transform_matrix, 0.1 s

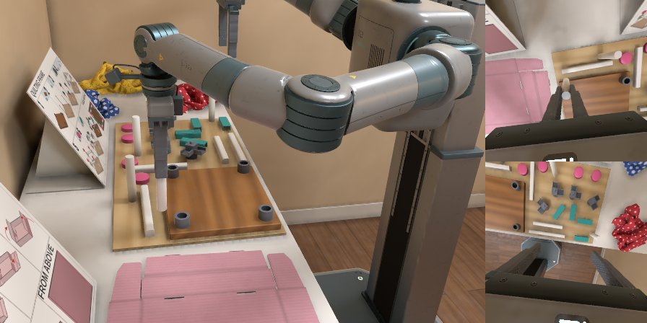R 429 -298 296, 0 0 -100, 0 -100 0, 128. L 662 193 167, 1 0 -100, -2 -100 0, 20. Base. Camera 714 1100 640, -21 -87 -45, -97 22 4
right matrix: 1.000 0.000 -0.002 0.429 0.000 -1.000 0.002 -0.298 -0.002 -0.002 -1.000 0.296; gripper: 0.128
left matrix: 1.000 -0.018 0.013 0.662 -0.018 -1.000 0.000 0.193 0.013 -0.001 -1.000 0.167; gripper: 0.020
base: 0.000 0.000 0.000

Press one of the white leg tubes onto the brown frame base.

right matrix: 1.000 0.000 -0.001 0.429 0.000 -1.000 0.001 -0.298 -0.001 -0.001 -1.000 0.296
left matrix: 1.000 -0.018 -0.001 0.626 -0.018 -1.000 -0.001 0.196 -0.001 0.001 -1.000 0.163; gripper: 0.000
